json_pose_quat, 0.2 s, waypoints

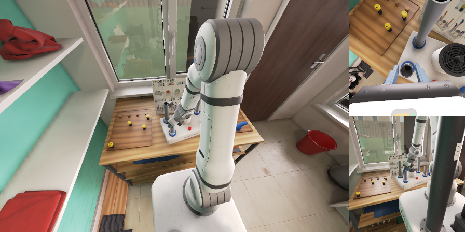R 460 57 177, 33 26 -91, 61 -79 0, 44. Base. Head -12 49. Camera 0 134 790, 65 -13 -75, -20 -98 0
{"arm": {"position": [0.460, 0.057, 0.177], "rotation": [0.071, -0.924, -0.315, -0.205], "gripper": 0.044}, "base": [0.000, 0.000, 0.000], "head": [-0.201, 0.852]}

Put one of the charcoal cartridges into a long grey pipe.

{"arm": {"position": [0.460, 0.057, 0.197], "rotation": [0.069, -0.923, -0.315, -0.208]}, "head": [-0.186, 0.846]}
